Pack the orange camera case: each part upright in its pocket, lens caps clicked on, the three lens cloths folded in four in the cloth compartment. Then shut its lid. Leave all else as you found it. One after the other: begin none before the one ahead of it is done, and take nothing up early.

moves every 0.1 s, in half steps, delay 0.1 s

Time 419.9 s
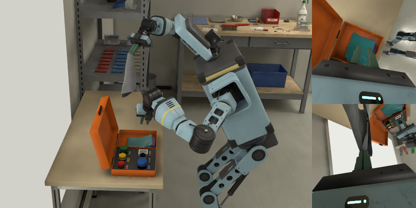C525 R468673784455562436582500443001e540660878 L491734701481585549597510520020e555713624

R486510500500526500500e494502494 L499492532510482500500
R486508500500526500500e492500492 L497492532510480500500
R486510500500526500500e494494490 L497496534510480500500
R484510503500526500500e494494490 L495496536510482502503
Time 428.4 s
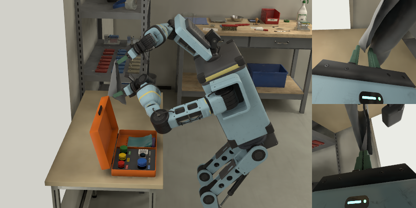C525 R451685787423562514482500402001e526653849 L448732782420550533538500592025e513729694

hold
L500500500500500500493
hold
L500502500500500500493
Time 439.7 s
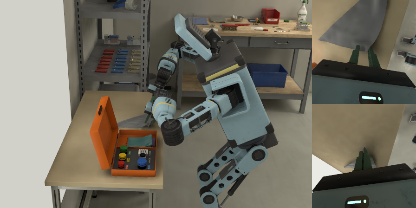C525 R496759799465587466593537499001e540695889 L497759748466587535593537499026e525722653

L506476488497500484500
L502476488495498478500
L496482492493498472500
L492490496491500470503
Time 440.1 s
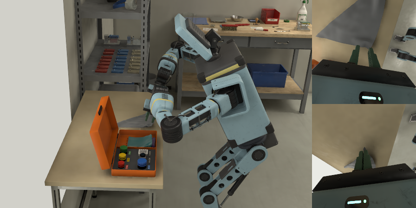C525 R497759799465587466593537499001e540695889 L497754746478592532597524499026e524718652

L490496498489500470500
L490496500489498474500
L492498502493498482500
L496500500496500490500
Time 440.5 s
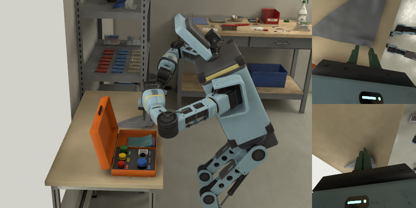C525 R496759799465587466593537499001e540695889 L495753745497597525600503499029e520715658

hold
hold
L498500500500500500500
hold
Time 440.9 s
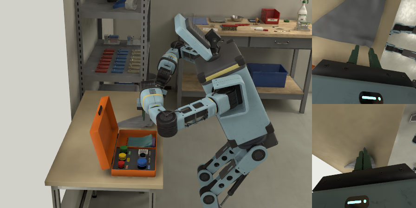C525 R497759799465587466593537499001e540695889 L495753745500597524600500499029e519715660

L500500500
hold
L502502504
L502504510498500500500
L505508522494500500500
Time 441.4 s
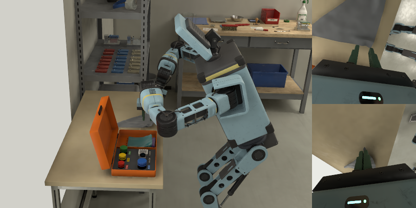C525 R497759799465587466593537499001e540695889 L495753746500597524600500499029e519715660

L507512532492500502503
L511516538490500502500
L511518538490498502500
L509522530492500502500
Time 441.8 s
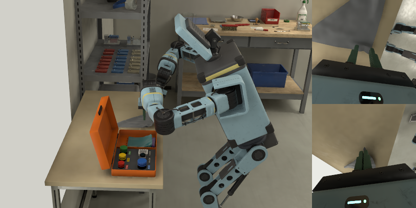C525 R496759799465587466593537499001e540695889 L496755751499598520600501499032e515715667

L507528522494500502500
L504530512
L502528506498500502500
L502520504
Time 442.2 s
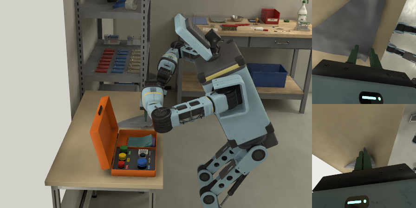C525 R496759799465587466593537499001e540695889 L498761757498599514600502499032e514717673

L500514502
L500512500
L500508500
L500504500
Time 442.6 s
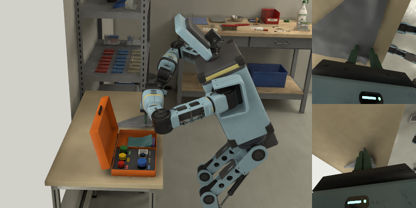C525 R496759799465587466593537499001e540695889 L498765757497599514600503499032e514719674

hold
L500502500
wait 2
L502502500500500500496
L504502500500500500492
L504502500
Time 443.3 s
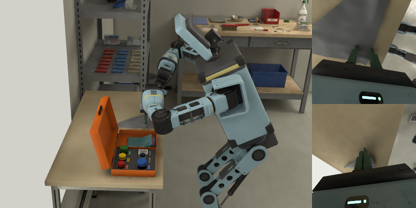C525 R497759799465587466593537499001e540695889 L498765757497599514600503499028e514719674

L504502500500500500496
L506502500
L504502500500500500496
L504502500
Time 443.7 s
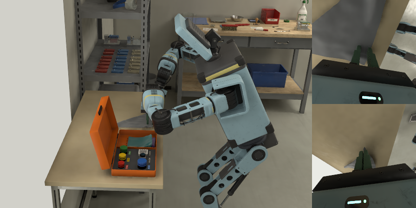C525 R497759799465587466593537499001e540695889 L499765757497599514600503499020e514719674

L504502500500500500497
L506502500
L506502500500500500495
L506502500
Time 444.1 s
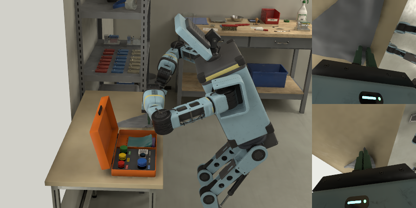C525 R496759799465587466593537499001e540695889 L500765757497599514600503499012e514719673

L504502500500500500497
L506502500
L506502500
hold
